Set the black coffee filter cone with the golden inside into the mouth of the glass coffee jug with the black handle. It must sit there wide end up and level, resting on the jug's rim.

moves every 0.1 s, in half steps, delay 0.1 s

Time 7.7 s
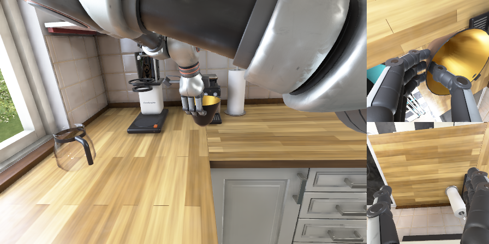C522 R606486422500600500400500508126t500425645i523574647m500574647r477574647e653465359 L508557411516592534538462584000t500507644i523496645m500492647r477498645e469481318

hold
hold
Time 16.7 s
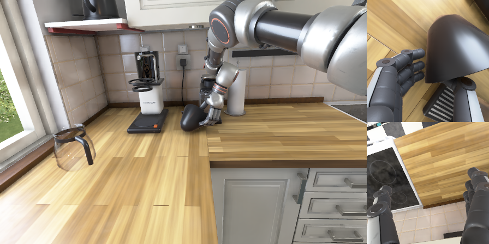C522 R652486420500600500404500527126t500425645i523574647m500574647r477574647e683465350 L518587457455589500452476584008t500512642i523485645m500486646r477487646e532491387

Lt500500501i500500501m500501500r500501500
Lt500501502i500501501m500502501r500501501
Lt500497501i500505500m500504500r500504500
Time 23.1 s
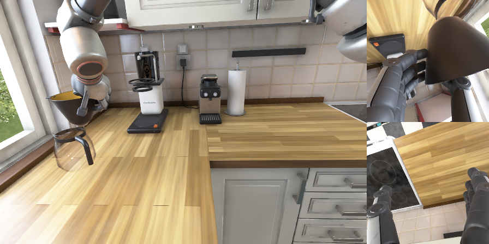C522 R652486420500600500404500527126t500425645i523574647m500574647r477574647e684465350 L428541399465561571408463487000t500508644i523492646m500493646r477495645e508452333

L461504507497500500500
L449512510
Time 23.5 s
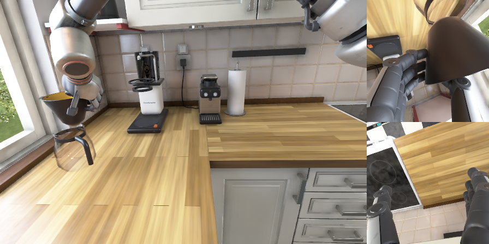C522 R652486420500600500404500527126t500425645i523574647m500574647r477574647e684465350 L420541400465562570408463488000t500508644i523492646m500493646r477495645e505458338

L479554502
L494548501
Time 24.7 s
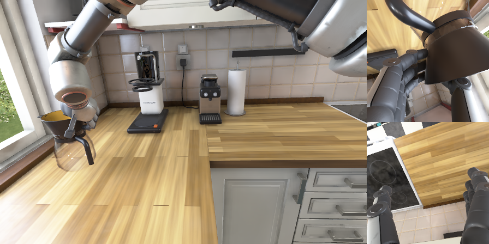C522 R652486420500600500404500527126t500425645i523574647m500574647r477574647e684465350 L415557401465563569408462488000t500508644i523492646m500493646r477495645e498469340

L510480490t500501500i500498500m500498500r500498500
L520464482t500501500i500498500m500497500r500497500
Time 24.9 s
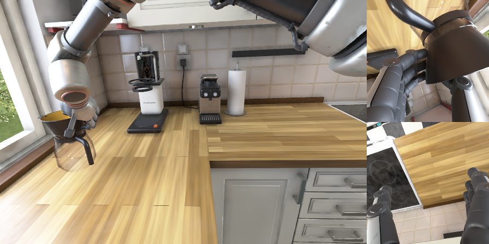C522 R652486420500600500404500527126t500425645i523574647m500574647r477574647e684465350 L415556401465563569408462488000t500510645i523491647m500492647r477495645e498468340

L527448475t500502500i500497500m500497500r500496500
L536438469t500509500i500492500m500492500r500490501
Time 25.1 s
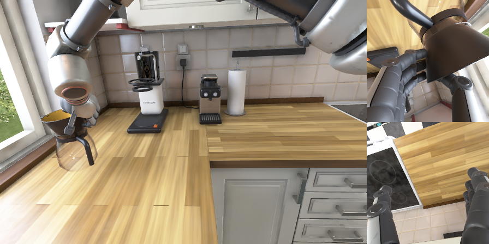C522 R652486420500600500404500527126t500425645i523574647m500574647r477574647e684465350 L417553399465563569408462488002t500511645i523490646m500491647r477493645e500464338

L544434465t500514500i500487500m500487500r500485501
L549438468t500518500i500483500m500483500r500481501
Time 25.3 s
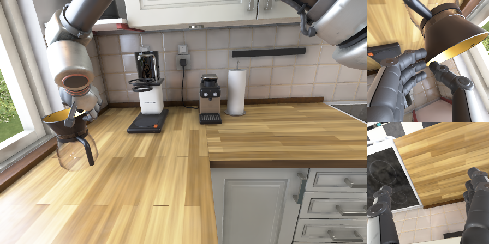C522 R652486420500600500404500527126t500425645i523574647m500574647r477574647e684465350 L421546396464563569408462488007t500512645i523488647m500488647r477490646e504457336

L548446473t500519500i500482500m500482500r500481500
L537460479
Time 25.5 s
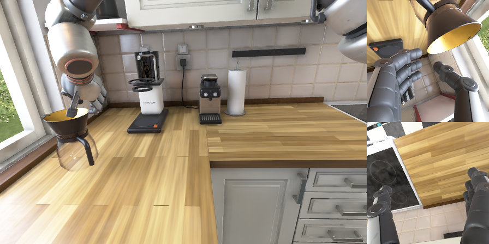C522 R652486420500600500404500527126t500425645i523574647m500574647r477574647e684465350 L427538392464563569408462487025t500522645i523479647m500479647r477480646e510450333

L524476487r500492500
L511490495
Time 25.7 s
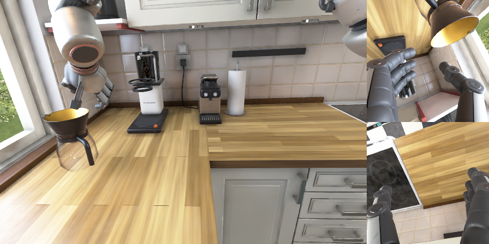C522 R652486420500600500404500527126t500425645i523574647m500574647r477574647e684465350 L431533389464563569408462487044t500531645i523469647m500469647r477469646e514445332

hold
hold
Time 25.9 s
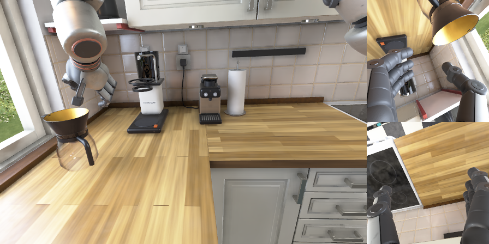C522 R652486420500600500404500527126t500425645i523574647m500574647r477574647e684465350 L433532389464563569408462488050t500535645i523466647m500467647r477467646e516444331

L500500500
hold
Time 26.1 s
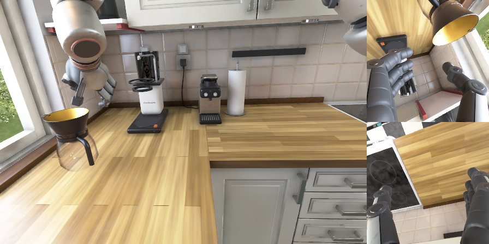C522 R652486420500600500404500527126t500425645i523574647m500574647r477574647e684465350 L432532389465563569408462488051t500535645i523466647m500466647r477466646e516444331

hold
hold
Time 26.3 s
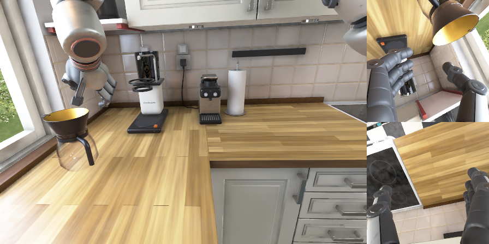C522 R652486420500600500404500527126t500425645i523574647m500574647r477574647e684465350 L432532389465563569408462488051t500535645i523466647m500466647r477466646e516444331

hold
hold
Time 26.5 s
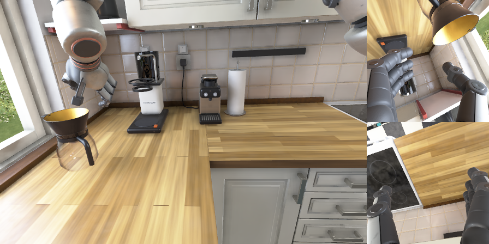C522 R652486420500600500404500527126t500425645i523574647m500574647r477574647e684465350 L433532389465563569408462488051t500535645i523466647m500466647r477466646e516444331

hold
hold
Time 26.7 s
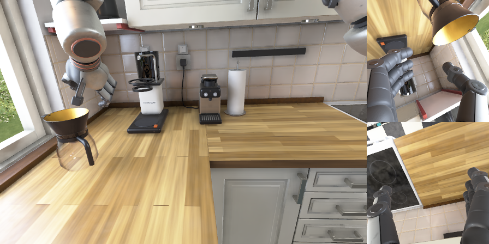C522 R652486420500600500404500527126t500425645i523574647m500574647r477574647e684465350 L432532389465563569408462488051t500535645i523466647m500466647r477466646e516444331

hold
hold
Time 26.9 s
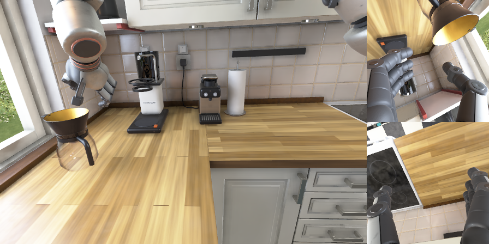C522 R652486420500600500404500527126t500425645i523574647m500574647r477574647e684465350 L432532389465563569408462488051t500535645i523466647m500466647r477466646e516444331

hold
hold
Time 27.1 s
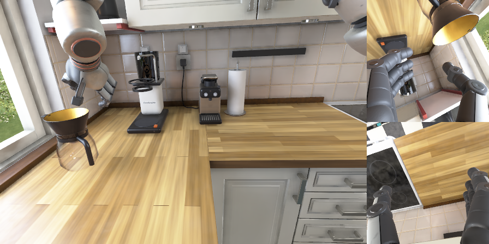C522 R652486420500600500404500527126t500425645i523574647m500574647r477574647e684465350 L432532389465563569408462488051t500535645i523466647m500466647r477466646e516444331

done
